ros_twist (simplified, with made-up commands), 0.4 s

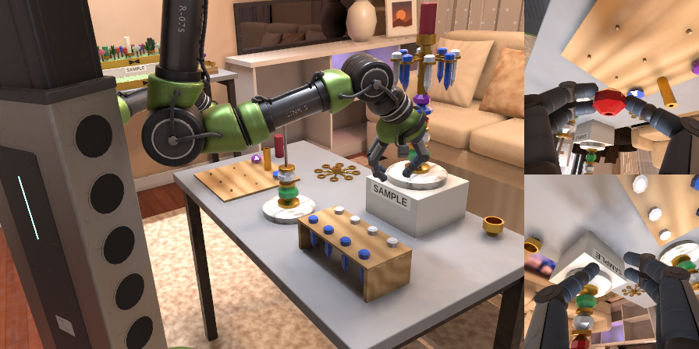R 338 -438 180, 31 14 -94, -42 91 0, 31, tips 0 -24 146, 12 24 147, -12 24 147. L 478 98 113, 6 -41 -91, 98 18 -2, 28, tips 0 22 128, 12 -23 130, -12 -24 130. Base. Camera -498 -659 538, 77 51 -39, 52 -85 -7

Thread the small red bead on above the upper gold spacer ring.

right_twist: {linear: {x: 0.000, y: 0.000, z: 0.000}, angular: {x: 0.00, y: 0.00, z: 0.00}}
right_gripper: {position: 0.031}
right_thumb: {thumb_x: 0.000, thumb_y: 0.000, thumb_z: 0.000}
right_index: {index_x: 0.000, index_y: 0.000, index_z: 0.000}
right_middle: {middle_x: 0.000, middle_y: 0.000, middle_z: 0.000}
left_twist: {linear: {x: -0.049, y: -0.128, z: 0.202}, angular: {x: 0.01, y: 0.03, z: -0.24}}
left_gripper: {position: 0.013}
left_thumb: {thumb_x: 0.000, thumb_y: 0.000, thumb_z: 0.000}
left_index: {index_x: 0.000, index_y: 0.000, index_z: 0.000}
left_middle: {middle_x: 0.000, middle_y: 0.000, middle_z: 0.000}
cmd_vel: {linear: {x: 0.000, y: 0.000}, angular: {z: 0.000}}
